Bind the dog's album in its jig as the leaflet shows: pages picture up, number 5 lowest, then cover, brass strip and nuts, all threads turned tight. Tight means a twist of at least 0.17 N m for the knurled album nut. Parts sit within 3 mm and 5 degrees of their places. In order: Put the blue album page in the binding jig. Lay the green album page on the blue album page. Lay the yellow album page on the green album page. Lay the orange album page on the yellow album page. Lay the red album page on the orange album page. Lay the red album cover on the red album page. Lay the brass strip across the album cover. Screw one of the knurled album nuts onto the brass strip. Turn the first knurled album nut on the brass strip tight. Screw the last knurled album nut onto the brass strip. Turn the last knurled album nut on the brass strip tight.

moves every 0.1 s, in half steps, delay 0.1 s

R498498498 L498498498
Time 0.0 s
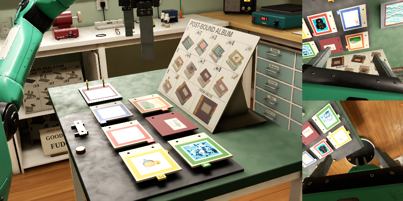C521 R494539413500600499501499400110e435503344 L479550522500600500499500600110e400536547

B500500505
B500500517
B500500533
B500500549
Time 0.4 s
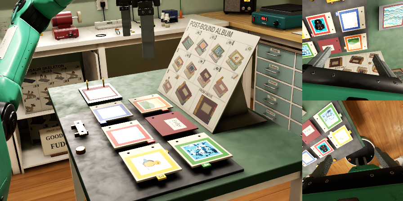C521 R494539417500600500504500400110e436503346 L475550526499600500496500600110e397536548

B500500561
B500500568
B500500571
B500500569
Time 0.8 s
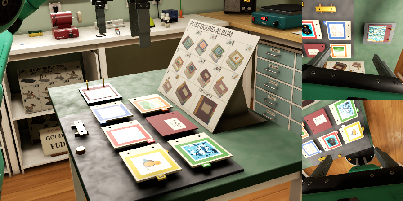C521 R489539440500600499522499402110e444503358 L451550543500600499478500598110e372536550

B500500562
B500500549
B500500536
B500500519
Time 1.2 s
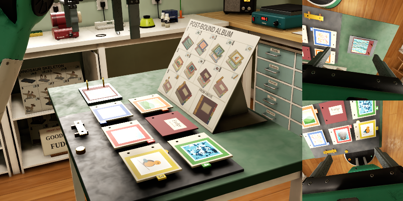C521 R481539459500600499538499407110e451503372 L426550555500600499462501593110e346536549

hold
hold
hold
hold
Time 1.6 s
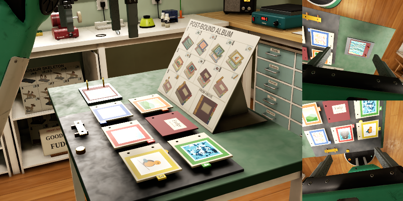C521 R480539461500600499540499408110e452503374 L423550555500600500460500592110e341536548

R502498476 L505518506500518500460
R508498449 L513542517500540500460e516540529
R515498419e528500424 L524568528500564500460e524570546
R518498401 L529586537500582500460e528584550
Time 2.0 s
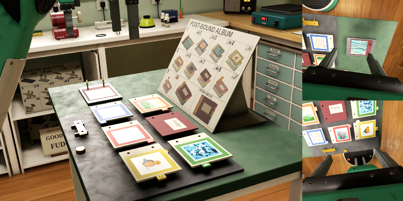C521 R481539455500600500539499408110e453502370 L425556558500600499478500598069e342539550

R521498387 L532600545500592500476
R520496383 L532600545502596498500
R520496381e529524396 L530600545502598498500
R522498381 L532600545500596500500
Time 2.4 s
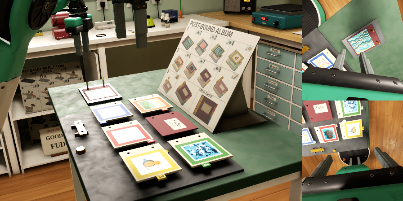C521 R485539432500600500540500408110e458503347 L432577568500600500544500590036e346555559

R524500382 L532598545500592500500e515530511
R522498383 L531588541502584498500e517522509
R518496381 L522568530502562498500e513516507
R520498381 L514544519500534498500e512510505
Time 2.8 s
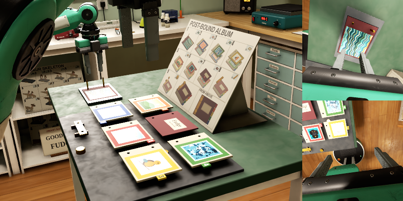C521 R490539407500600500540500408110e461509325 L439597577499600500589501546036e349562562

R522498379e515552413 L507520509500514498500
R522498383
R522498381 L500496498502502500500
R520498383e492546429 L498496498
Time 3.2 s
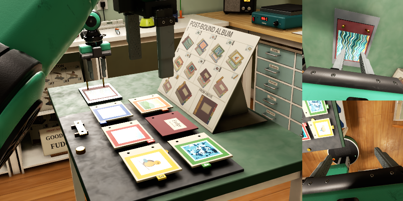C521 R495539383500600500539500408110e462519306 L440601579500600500593500537036e350563562

R519498391e475530438
R518498401e458512450 L498498498
R512498425e459502466
R508498449e472500480
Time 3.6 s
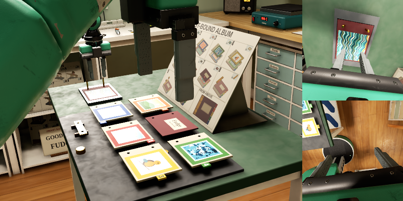C521 R499539361500600500540500408110e457526292 L440601579500600500593500536036e350563562

R506498474e487498493
hold
hold
hold
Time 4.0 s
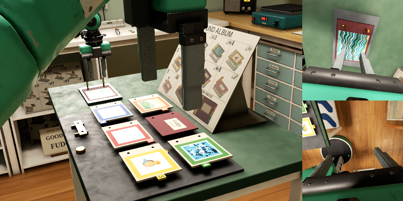C521 R500539357500600500540500408110e453526289 L440601579500600500593500536036e351563562

hold
R498498498
L498496498
L496496498
L496496498
hold
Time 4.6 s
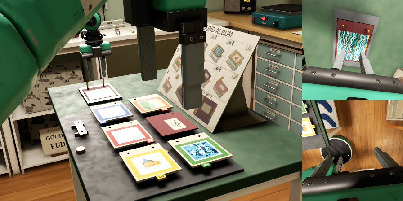C521 R500539357500600499540500408110e453526289 L440601579500600500593500536036e350563562

hold
L502498470
L509500439
L516502405e508486497
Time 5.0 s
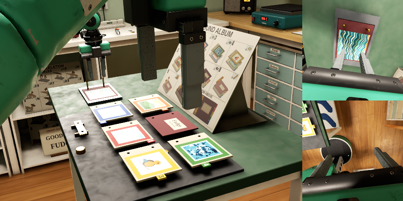C521 R500539357500600499540500408110e453526289 L440601577500600500593500536036e350564562

L520504383e516478495
L521504369e525474494
L521504365e535472493
L523504363498498500500e543466490
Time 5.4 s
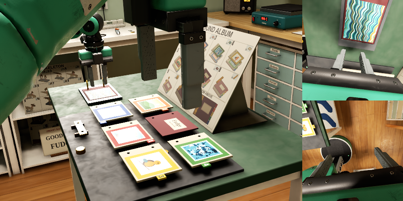C521 R500539357500600499540500408110e453526289 L444602554500600501593500536036e353560561

L523504363e551460486
L523504365e560456483
L521504363e568454478
L521506369e571452472
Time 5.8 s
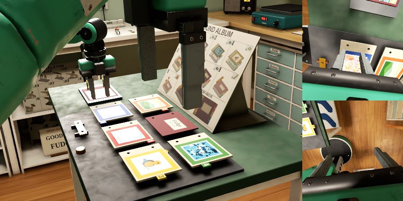C521 R500539357500600499540500408110e453526289 L450603526500600501593500537036e363552559

L520506377e573454468
L516504403e561464471
L511502435
L505500466
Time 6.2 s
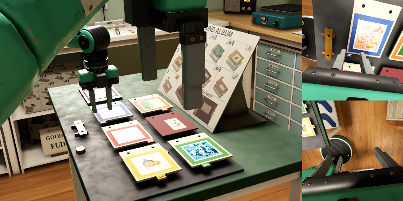C521 R500539356500600500540500408110e453526289 L454604502500600501593500537036e377542552

hold
L498498498
hold
L500500500
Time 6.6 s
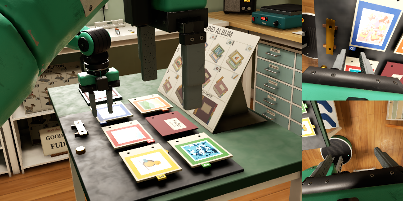C521 R500539357500600500540500408110e453526289 L455605497500600500593500537036e380541551

L500512498
L500524496
L500532496
L500534496
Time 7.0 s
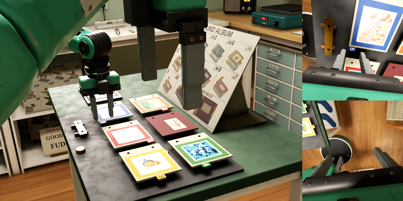C521 R500539356500600500540500408110e453526289 L455608497500600500593500537036e381542551

L498528498
L498520500e504502500
hold
hold
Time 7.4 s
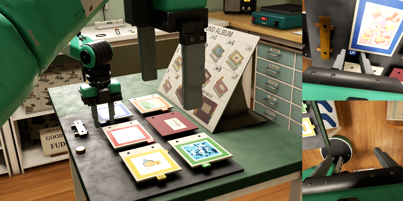C521 R500539357500600500540500408110e453526289 L455614497500600500593500537036e382544552

hold
hold
hold
L498500500
hold
L500500502
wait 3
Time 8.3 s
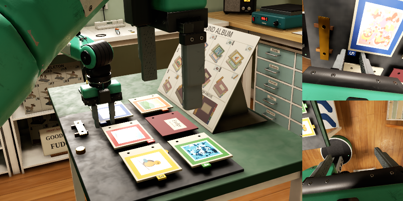C521 R500539356500600500540500408110e453526289 L456614497500600500593500537036e382543552

L498498500500500498464
hold
hold
hold
L496490502
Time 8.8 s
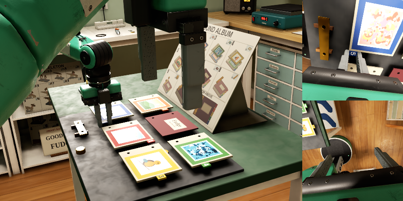C521 R500539356500600500540500408110e453526289 L456614497501600500593499537019e382543552

L495470508
L490462529
L479466562504500502500e454510516
L470480592506500502500e440522521
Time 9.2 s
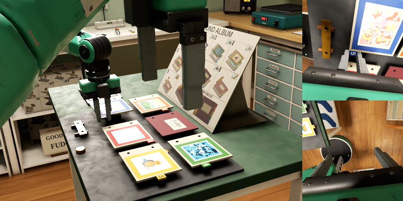C521 R500539356500600500540500408110e453526289 L455609499501600500593499537019e379544553

L465494605508500503500e436532525
L464502613510500505500e436538525
L464504615510500505500e440540521
L462504615510500505500e442544519
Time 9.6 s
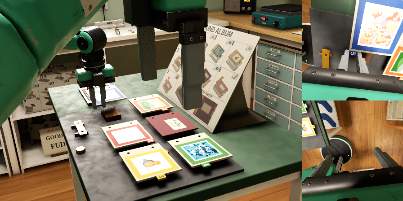C521 R500539357500600500540500408110e453526289 L448607520499600504593500537019e365550558

L462502615510500503500e445540515
L465504609508500503500e455536510
L470504600506500502500e461536509
L475506580506500502500e471528506
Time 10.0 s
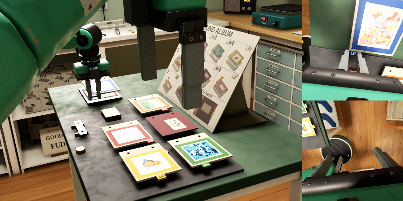C521 R500539357500600500540500408110e453526289 L441608544496600509593500537019e353559561

L482508553
L490508527
L495504512
hold
